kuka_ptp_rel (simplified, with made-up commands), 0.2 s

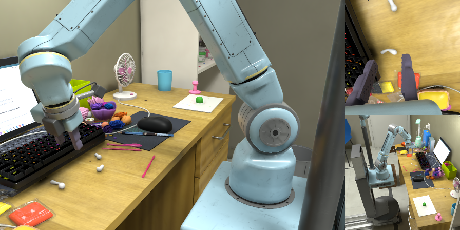R joints -23 26 19 111 -47 70 -47, 429 221 952, 4 -33 -94, -100 3 -5, 40. Torso joints 477. Camera -10 688 1235, 39 -86 -33, -91 -41 2

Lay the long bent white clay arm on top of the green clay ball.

PTP_REL {A1 0.58, A2 -0.15, A3 1.23, A4 3.64, A5 -5.40, A6 -7.60, A7 -7.51}
